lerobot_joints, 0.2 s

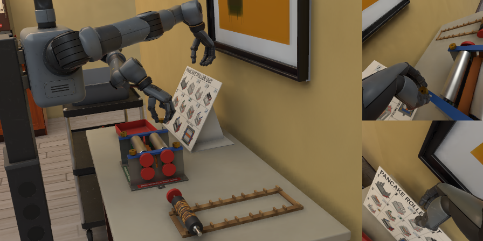R joints 101 10 -79 46 90 -78 52, 659 125 315, -36 0 -93, 93 11 -36, 27, tips 17 25 124, 25 69 125, 6 69 124, -15 69 121. L joints 62 43 -87 131 25 -70 74, 406 -74 154, 1 1 -100, -80 60 0, 17, tips 16 -28 123, 25 -60 124, 6 -62 124, -14 -43 56. Torso joints 766. Base. Camera -101 -1621 666, 34 89 -31, 92 -37 -8
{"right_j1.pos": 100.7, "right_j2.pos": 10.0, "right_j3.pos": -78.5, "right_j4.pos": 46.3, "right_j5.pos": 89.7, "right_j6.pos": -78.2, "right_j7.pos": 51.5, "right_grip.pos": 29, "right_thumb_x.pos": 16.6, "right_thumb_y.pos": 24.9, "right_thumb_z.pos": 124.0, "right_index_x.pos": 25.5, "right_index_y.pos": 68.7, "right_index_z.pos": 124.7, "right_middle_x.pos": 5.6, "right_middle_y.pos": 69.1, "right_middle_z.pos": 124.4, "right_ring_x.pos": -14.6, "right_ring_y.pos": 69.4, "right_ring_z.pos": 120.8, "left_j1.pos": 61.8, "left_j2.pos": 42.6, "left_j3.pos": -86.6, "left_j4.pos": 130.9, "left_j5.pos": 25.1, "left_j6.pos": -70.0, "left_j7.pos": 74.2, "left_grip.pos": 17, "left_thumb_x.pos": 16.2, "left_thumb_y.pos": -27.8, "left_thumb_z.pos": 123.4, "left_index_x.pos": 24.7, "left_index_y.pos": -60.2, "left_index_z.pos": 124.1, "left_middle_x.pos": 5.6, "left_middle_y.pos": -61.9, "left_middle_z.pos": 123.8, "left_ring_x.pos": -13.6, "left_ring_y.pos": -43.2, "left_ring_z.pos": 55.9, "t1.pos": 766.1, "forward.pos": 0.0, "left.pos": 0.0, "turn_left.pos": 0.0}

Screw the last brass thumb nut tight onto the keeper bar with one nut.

{"right_j1.pos": 100.7, "right_j2.pos": 9.9, "right_j3.pos": -78.5, "right_j4.pos": 46.3, "right_j5.pos": 89.7, "right_j6.pos": -78.2, "right_j7.pos": 51.5, "right_grip.pos": 28, "right_thumb_x.pos": 16.7, "right_thumb_y.pos": 24.9, "right_thumb_z.pos": 124.0, "right_index_x.pos": 25.9, "right_index_y.pos": 68.0, "right_index_z.pos": 124.5, "right_middle_x.pos": 5.6, "right_middle_y.pos": 69.6, "right_middle_z.pos": 124.8, "right_ring_x.pos": -14.3, "right_ring_y.pos": 69.5, "right_ring_z.pos": 120.8, "left_j1.pos": 61.0, "left_j2.pos": 42.2, "left_j3.pos": -87.6, "left_j4.pos": 130.2, "left_j5.pos": 22.9, "left_j6.pos": -69.8, "left_j7.pos": 74.5, "left_grip.pos": 2, "left_thumb_x.pos": 17.3, "left_thumb_y.pos": -40.8, "left_thumb_z.pos": 120.2, "left_index_x.pos": 24.7, "left_index_y.pos": -54.5, "left_index_z.pos": 122.4, "left_middle_x.pos": 5.6, "left_middle_y.pos": -54.3, "left_middle_z.pos": 120.4, "left_ring_x.pos": -13.5, "left_ring_y.pos": -43.2, "left_ring_z.pos": 55.8, "t1.pos": 766.1, "forward.pos": 0.0, "left.pos": 0.0, "turn_left.pos": 0.0}
